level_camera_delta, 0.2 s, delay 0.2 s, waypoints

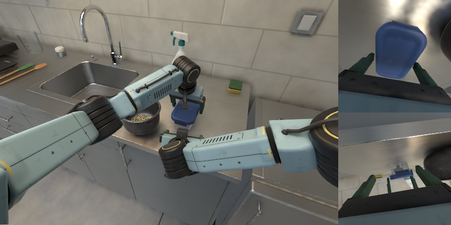R 52 459 398, 17 55 82, -98 0 21, 110. L 76 448 545, 12 95 28, -92 0 38, 107. Camera 517, 0 66 75, 100 0 0

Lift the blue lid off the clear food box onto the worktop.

R500500500 L500503500500500500479
